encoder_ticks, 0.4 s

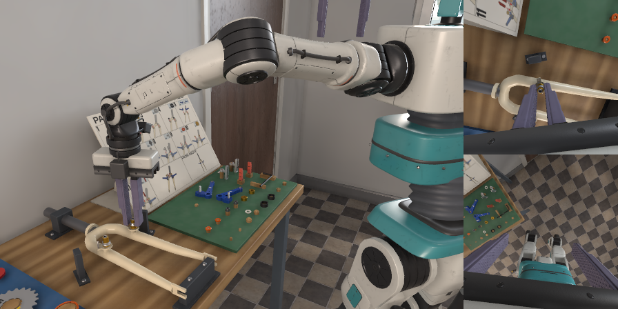R joints 150 -8 -115 61 -24 98 -120, 365 73 470, 0 0 -100, 0 -100 0, 128. L joints 58 111 -90 76 110 -64 -68, 169 726 79, 0 0 -100, -47 -88 0, 16. Torso joints 387. Base. Camera -550 754 513, 87 -32 -37, -34 -94 1
3753,1953,744,2740,1774,3159,680,128,2705,3314,1026,2912,3303,1316,1272,16,387,0,0,2048

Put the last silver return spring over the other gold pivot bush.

3752,1951,744,2738,1774,3161,680,128,2705,3306,1012,2906,3308,1329,1270,0,386,0,0,2048
